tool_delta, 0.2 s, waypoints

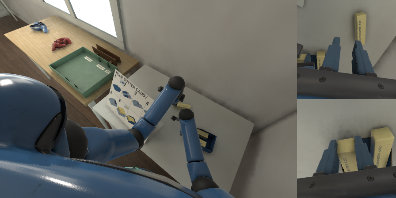R 244 821 289, 23 97 -13, 49 0 87, 31. L 169 680 452, 17 97 19, 49 -25 84, 25. Base. Camera 861, 0 82 57, 100 0 0

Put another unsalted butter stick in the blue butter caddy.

R503496511500500500490 L500500500 B500500500
